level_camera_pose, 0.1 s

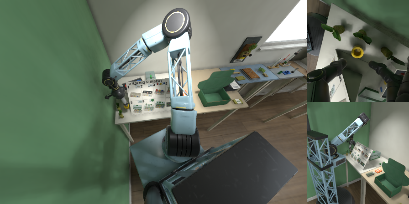R -248 730 515, 11 99 6, -54 1 84, 58, tips 0 -42 176, 30 125 157, 0 40 178, -30 119 162. Base. Camera 843, 0 82 57, 100 0 0
R438682379511599506446501584058t500500500i500500500m500500500r500500500 B500500500

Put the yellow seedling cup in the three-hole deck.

R438684379510599506446500584058m500501500r500506494
